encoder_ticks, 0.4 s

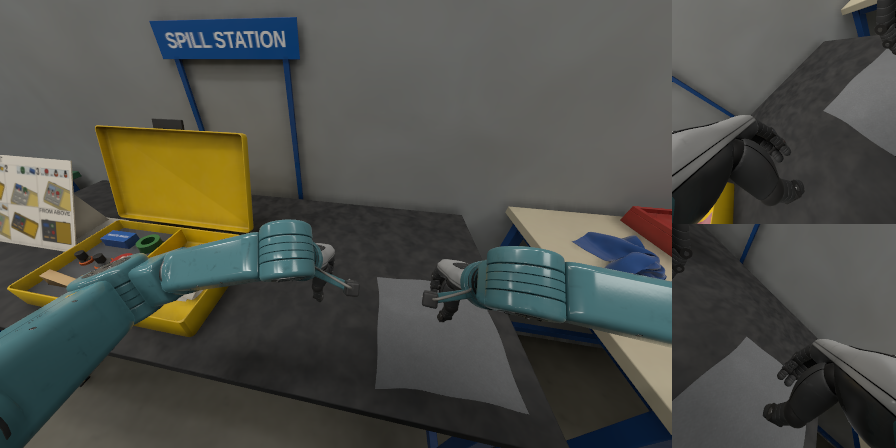R joints 87 45 -84 131 46 -91 85, 455 -143 138, 0 0 -100, 100 -1 0, 39, tips 15 20 125, 21 74 126, 4 74 126. L joints 70 31 -66 127 37 -105 75, 458 94 138, 0 0 -100, -100 1 0, 39, tips 15 -20 124, 21 -74 125, 4 -74 125. Torso joints 281. Base. Camera 164 15 530, 79 14 -60, 17 -99 0
3042,2556,1095,3541,2576,1012,3014,39,15,20,125,21,74,126,4,74,126,2847,2398,1299,3493,2465,851,2903,39,15,-20,124,21,-74,125,4,-74,125,281,0,0,2048

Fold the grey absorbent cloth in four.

3042,2554,1095,3539,2576,1012,3014,39,15,20,125,21,74,126,4,74,126,2847,2400,1300,3493,2465,853,2902,39,15,-20,124,21,-74,125,4,-74,125,281,-29,-93,2047
